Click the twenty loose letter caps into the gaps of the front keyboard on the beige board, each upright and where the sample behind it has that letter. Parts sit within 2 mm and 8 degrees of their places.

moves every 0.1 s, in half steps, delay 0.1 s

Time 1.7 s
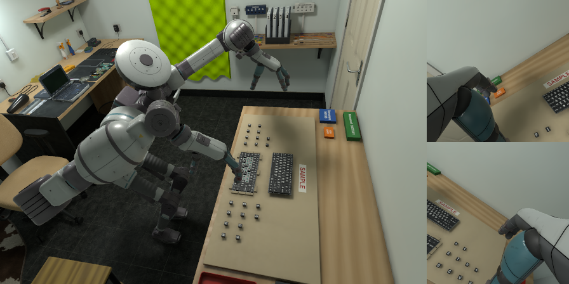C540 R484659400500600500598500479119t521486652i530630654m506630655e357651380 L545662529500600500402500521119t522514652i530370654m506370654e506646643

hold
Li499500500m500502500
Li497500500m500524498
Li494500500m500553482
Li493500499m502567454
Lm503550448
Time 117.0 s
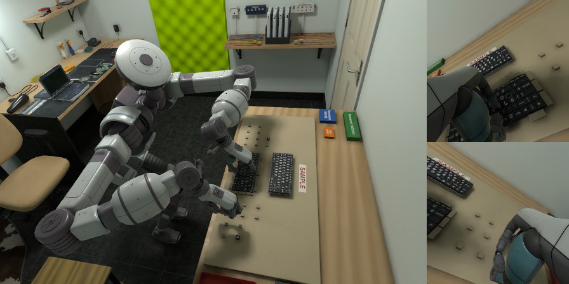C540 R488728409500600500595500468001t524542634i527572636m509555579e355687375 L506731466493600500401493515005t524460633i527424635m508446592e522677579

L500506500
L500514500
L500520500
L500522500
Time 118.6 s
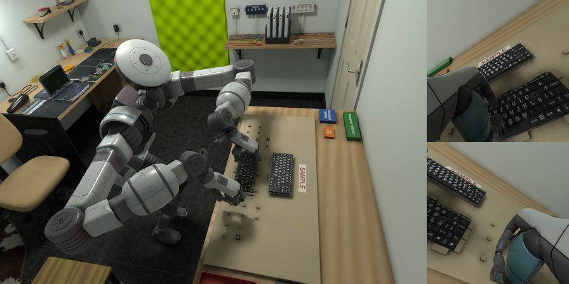C540 R493728428500600500595500468001t524542634i527572636m509555579e374681373 L516728481496600500401496515005t524460633i526423636m508446593e523675599

R531498606e613460503 L544500570e494502577
R532502608e618462509 L546500569499500498500e491500578
R532500608e619464513 L548502569499500498500
R531500606e623466522 L548500569499500498500
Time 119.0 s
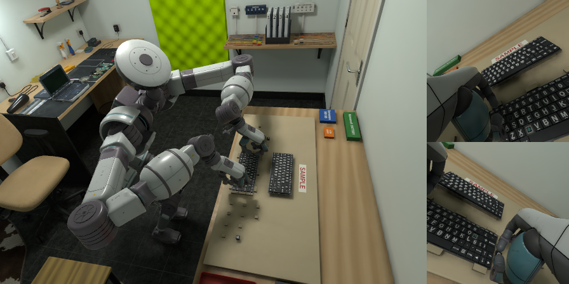C540 R499728446500600499595500468001t524542634i527572636m509555579e391675373 L524728493497600500401497515005t524460633i526424636m508446593e522676611

R531500606500498500500e625466530 L546500569501500497500
R531500606e626466538 L545500568
R529504601e616468541 L545502568499500498500
R525512587 L547500567499500498500
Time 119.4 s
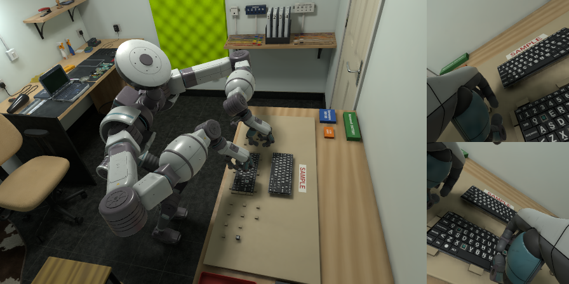C540 R506728470500600499595500468001t524542634i527572636m509555579e422667381 L535728509498600500401498515005t524460633i526424636m508446593e518676630

R519520564 L544502566
R512526536 L541508558499498498500
R504526514 L531518545499498498500
R502520504 L519522529e488508527
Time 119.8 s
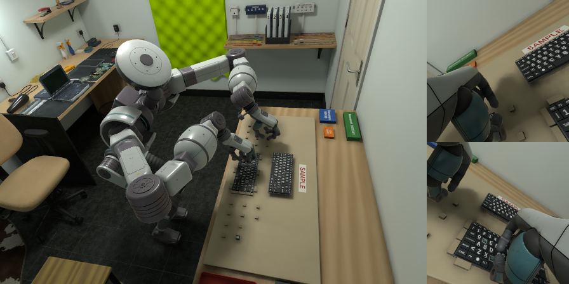C540 R509731481499600499595500468001t524542634i527572636m509555579e433666386 L543729520499600499401499515005t524460633i526424636m508446593e514679640

R500514500 L508520514501500497500
R500510500 L502516505
R500506500502500499500 L500512500
L500506500
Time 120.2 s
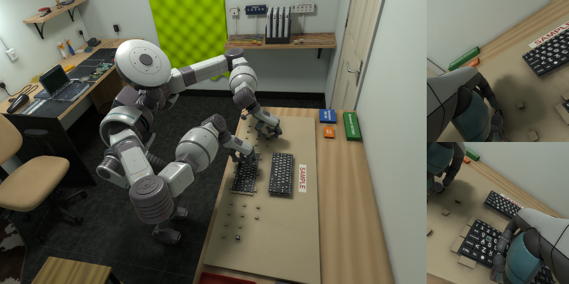C540 R509735482500600499595500468001t524542634i527572636m509555579e434668386 L545733524500600500401500514005t524460633i526424636m508446593e513680644

hold
hold
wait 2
Rt500504498i500496498 Lt500499500i500502499
R499500498501500502500t500501499i500499499 Lt501495500i501506499
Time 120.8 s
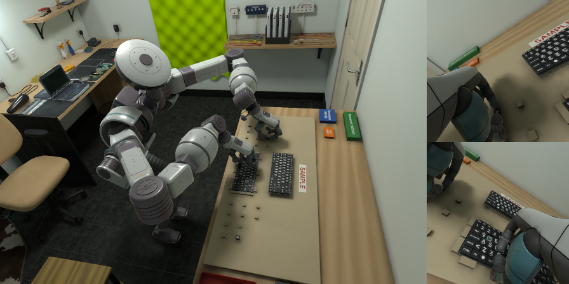C540 R509735482500600500595500468001t524542634i527572636m509555579e434668386 L545734524501600500401501514005t524460633i526424636m508446593e513681644

Rt500499500i500501500 Lt500496500
Lt500496500i500505500
Rt500499500i500502500 Lt500501500i500501500
Rt500497500i499504500m500499505 Lt500499499i500502499m500500498
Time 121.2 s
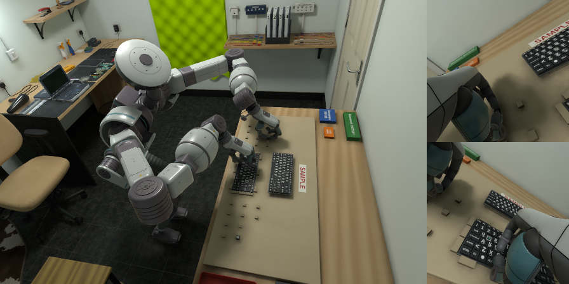C540 R509735482499600500595501468001t524542633i527572636m509555579e433668386 L545733524501600500401501514000t524457634i527428636m508446593e513680644

R498494501499500503500t500498500m500499508 Lt501497498i501503498m500501496
R494488501500500504500t500499500m500498509
R481488502501500508500m500500508 Lt501495498i501504498m500500496
R471494499504500509500m499501506 Lm500500496
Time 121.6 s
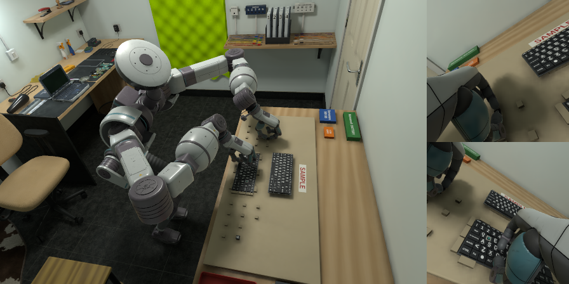C540 R509734482498600500595502468004t524540633i526576636m509554586e433667386 L545734524501600500401501514000t524458633i527428635m509446589e513681644

R477498497503500507500e488496497 Lm500500496
R490500498e493490499 Lm500500496
Rm500500501e501496502
Lm500500496
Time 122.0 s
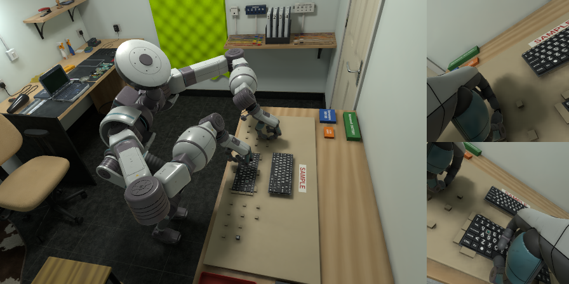C540 R504733482493600502595507468005t524540633i526576636m508554592e431666385 L545734524501600500401501514000t525457633i527428635m509446585e513681644

hold
R500504500 Lm500500497
R500514500 Lm500499498
R503522501
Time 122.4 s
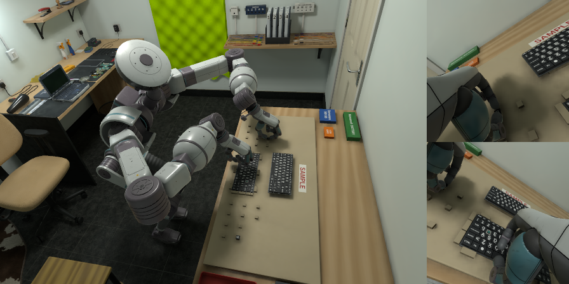C540 R504733482493600502595507468005t524540633i526576636m508554592e431667385 L545734524501600500401501514000t525457633i527428635m509446581e513681644

R503524501
R500522500 L502496499
L501488497
R498508501i499503503 L495478489
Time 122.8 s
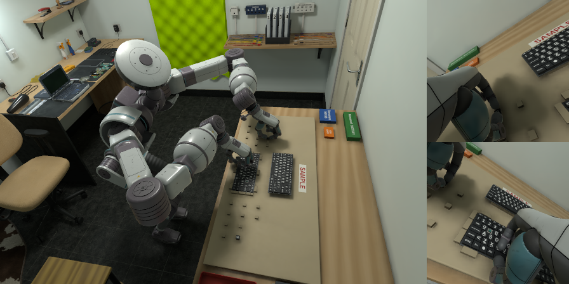C540 R505735482494600502595506468004t524540633i527574633m508554592e432668385 L545733524501600500401501514001t525457633i527428635m509445579e513681644

R497494499 L490474476
R496476486i499503504e484484494 L482478460e515482460
R495460465i499503503e459482485 L476488445e520484445
R494458437499500498500i500500499e429492472 L470494437e522490440
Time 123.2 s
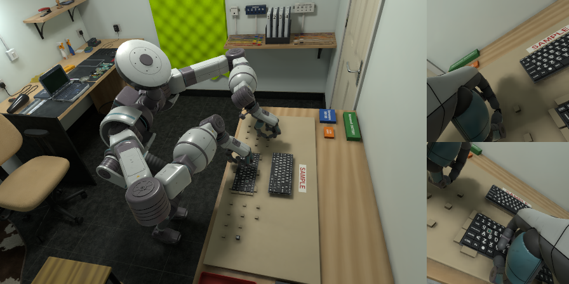C540 R505733480493600502595507468005t524540633i526577637m508554592e428666384 L543729519500600499401500514001t525457633i527428635m509445579e516677637

R491476410e404514461 L467498436e522498436
R490492393499500498500e388528460 L467500436e519496435
R491500386499500498500i500499500e384532464 L467502436e518496431
R489500387e387532471 L469500435e516496432
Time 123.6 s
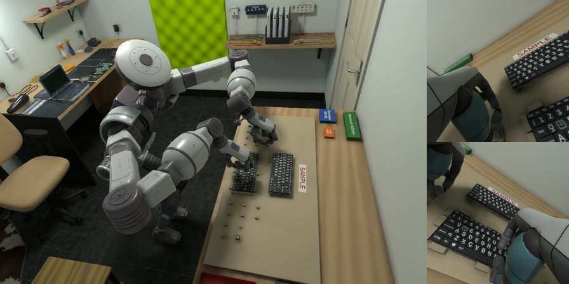C540 R503728462494600501595506468005t524540633i526577635m508554592e407670376 L536728506500600500401501514001t525457633i527428635m509445579e520677624

R489500387499500498500e392532478 L470500437e514496433
R489500387e397532484 L470500437e512496433
R489500387498502496500e404530490 L467500436e511500430
R490500388 L469500435500502500500e508500429
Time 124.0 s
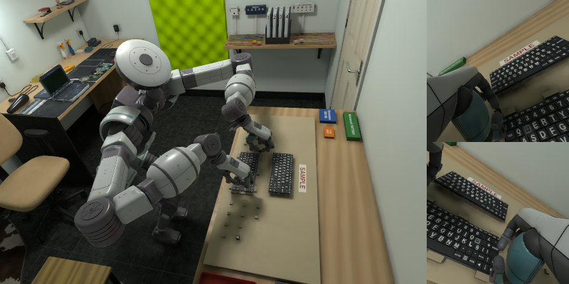C540 R501728440495600501595505469005t524540633i526576636m508554592e386677373 L530728493500600500401500514001t525457633i527428635m509445579e522676609

R490500388 L470500437e505494432
R490500388499500498500 L470500437
R490498388 L468500438
R489500387498500496500 L468502438
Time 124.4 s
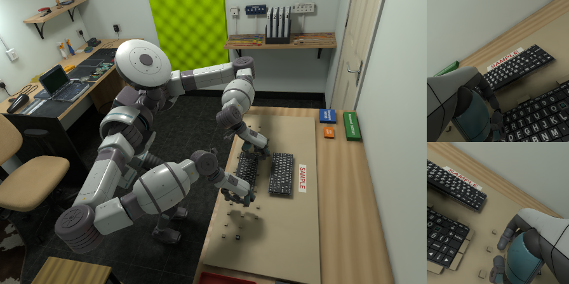C540 R500728420497600501595503468005t524540633i526576636m508554592e374681373 L525728482500600500401500515001t525457633i527428635m509445579e523675599

R489500387 L470500437e497500429
R489504396 L470500437e495496428
R491510410 L470500437e493496429
R495520434497500499500 L470504441e492498438
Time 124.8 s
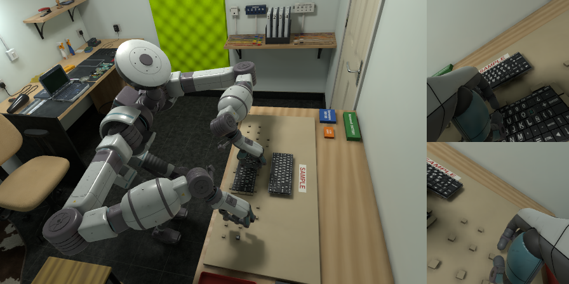C540 R498728398498600501595502468005t524540633i526576636m508554592e363685374 L518728469500600500401500515001t525457633i527428635m509445579e522675584

R498526460 L474510446e490504439
R499524483 L479516457e492510453
R499520494499502498500 L487522475e496514471
R502514499 L495518489e499506492
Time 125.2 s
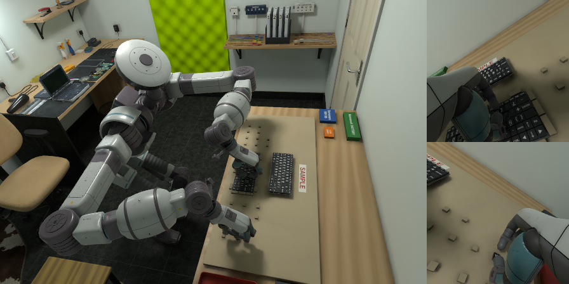C540 R497733388498600500595501468005t524540633i526576636m508554592e359686374 L513731457500600500401500515001t525457633i527428635m509445579e520677571

R501510502 L498514496e500504500
L499508498e500504500
hold
R499500498
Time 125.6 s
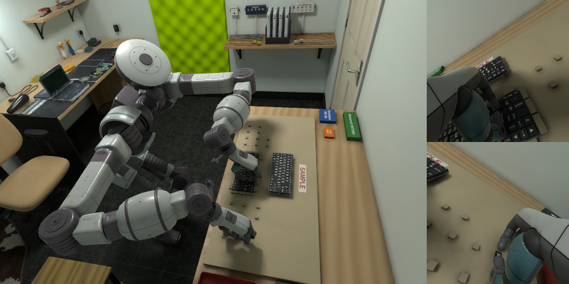C540 R497735388499600500595501468005t524540633i526576636m508554592e359686374 L512733456500600499401500515001t525457633i527428635m509445579e520678571

hold
hold
Rt500502500i500498500 L501500502t500497499i500503499m500499499
R500502500t500505500i501495500 Lt500499500i500501500m500500499
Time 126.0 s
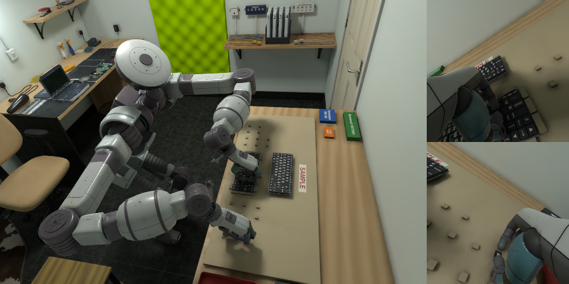C540 R497735388499600500595501468005t524540633i526576636m508554592e359686374 L512733456500600499401501515001t525457633i527428635m509445579e520678571

Ri501495500 Lt500501500i500499500m500501500
Rt500504500i501495500 Lm500501501
Rt500499499i500499499 Lt500502500i500498500
Rt500501498i500497498m500500499 L500498500t500502500i500496500m500500505
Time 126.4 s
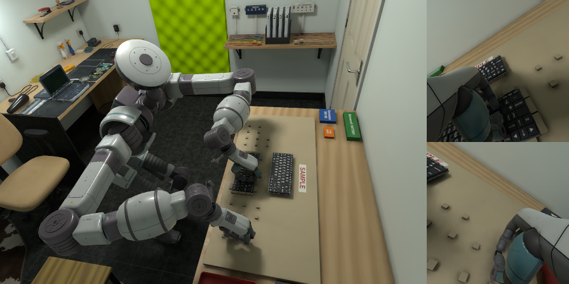C540 R497735388499600500595501468000t524543634i527572636m508554592e359686374 L512733456500600499401501515002t524458633i527427635m509445579e520678571

Rt501503497i501496497m500500496 L498492501499500503500i499497500m500500507
Rt501504498 L495486502500500504500m500501509
Rt501505498m500500496 L484488507501500508500m500500508
Rm500500496 L474494511502500510500m500500506
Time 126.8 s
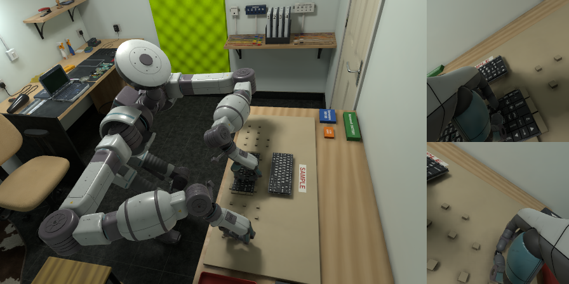C540 R497735388499600500595501468000t524542633i528572635m508554589e359686374 L511732457498600499401498515004t524460633i526424635m509446588e520677571

Rm500500496 L478500510501500508500
Ri500496498m500500496 L491500504
Lm500500501
Rm500500496
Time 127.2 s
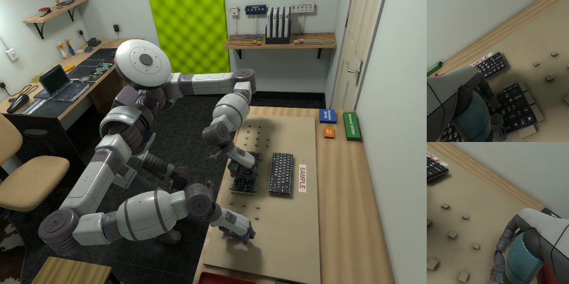C540 R497735388499600500595501468000t524543633i527572635m508554584e359686374 L508731458494600500401494515005t524460633i526424635m509446592e521678572

L500500500
Rm500500496 L500506500
L500516500
Rm500501498 L499524498
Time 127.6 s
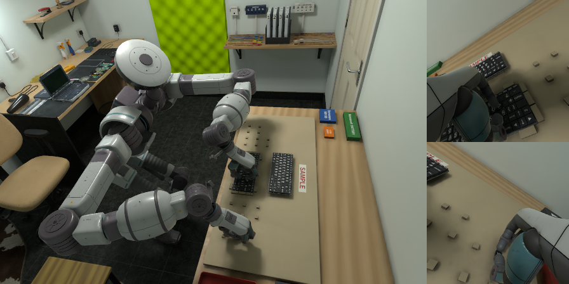C540 R497735388499600500595501468000t524543633i527572635m508555579e359686374 L508733458494600500401494515005t524460633i526424635m509446593e521679572

L500524500
L500520500e500504500
L499518498501502502500i500498502
L497512499
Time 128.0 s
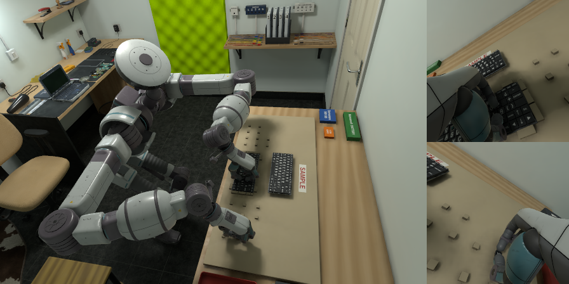C540 R497735388499600499595501468001t524543633i527572635m508555578e359686374 L508734458495600499401495515004t524460633i527425633m509446593e521680572

L497502499i499497503
L499486498
L500466500i499498503
L501444502502500499500
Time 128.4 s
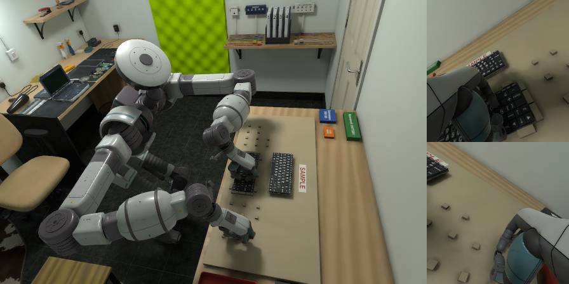C540 R497735388499600500595501468001t524543633i527572635m508555578e359686374 L508732458494600500401494516005t524460633i526423636m509446593e521679572

L501430506i500501500e496444506
L502424510499500498500i501501499e491414510
L502422514e492414521
R501492502 L502432525i500501499e494440527
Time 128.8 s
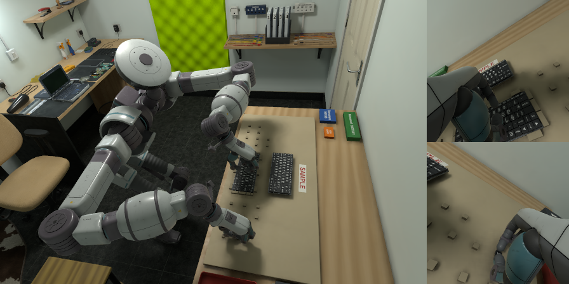C540 R497735388499600500595501468001t524543633i527572635m508555578e359686374 L508719460495600500401495515005t524460633i527423636m509446593e520669573

R502476505 L508446542500500500500
R505468522 L512466558e500464559
R510466548 L515484568501500497500e497452573
R517474578 L515494574e496462576
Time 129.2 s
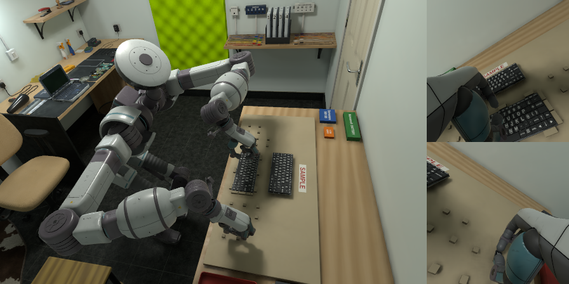C540 R498730392499600500595500468001t524543633i527572635m508555578e361685374 L510709470496600500401496515005t524460633i526424636m509446593e519656585

R522486600 L514500577e501486581
R527498611 L514500577
R528500614 L515498574500498500500
R527504615 L513502575
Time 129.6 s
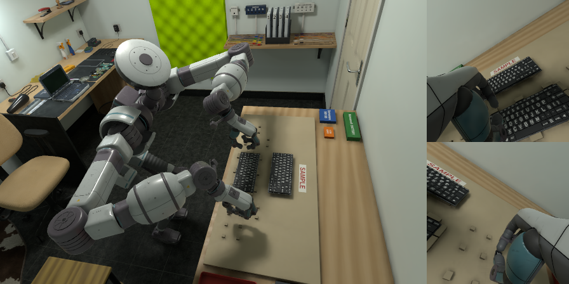C540 R502728410499600499595500468001t524543633i527572635m508555578e369682373 L513709484497600500401497516005t524460633i526424636m509446593e519654597

R525500616e583474501 L513500575e493504578
R525500616e591468504 L513500575e490500581
R525498616500498500500e598464509 L514500577501500497500
R527500615 L514500577
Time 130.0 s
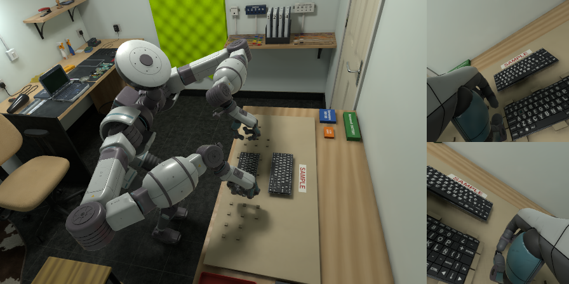C540 R507728436499600499595500468001t524543633i527572635m508555578e391676373 L516709501498600499401498515005t524460633i526424636m509446593e517656617

R527500615 L513500575
R527502615 L513502575500500500500
R527500615e617468534 L513500575
R525502616e618468540 L513500575
